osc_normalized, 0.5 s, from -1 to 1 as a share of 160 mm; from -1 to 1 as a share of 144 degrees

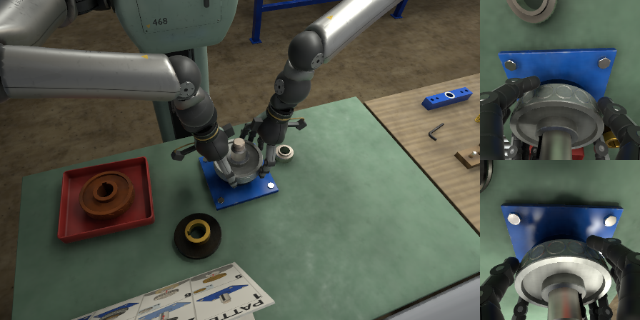R 409 10 80, -3 25 -97, -99 -11 1, 108, tips 0 -61 146, 23 40 146, 0 64 147, -23 73 146. L 410 107 80, -3 -25 -97, 99 -12 0, 100, tips 0 57 145, 23 -32 146, 0 -61 147, -23 -71 146. Base. Camera 855 -131 716, -56 24 -80, 35 94 4

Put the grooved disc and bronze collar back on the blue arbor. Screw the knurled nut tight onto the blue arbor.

[0.309, -0.257, -0.033, -0.034, -0.015, 0.214, -1.00, 0.000, -0.097, -0.015, 0.000, 0.190, -0.004, 0.000, 0.119, -0.049, 0.000, 0.113, -0.073, -0.060, 0.248, -0.032, 0.038, -0.004, 0.018, -1.00, 0.000, 0.081, -0.006, 0.000, -0.178, 0.002, 0.000, -0.093, -0.019, 0.000, -0.075, -0.034, 0.000, 0.000, 0.000]
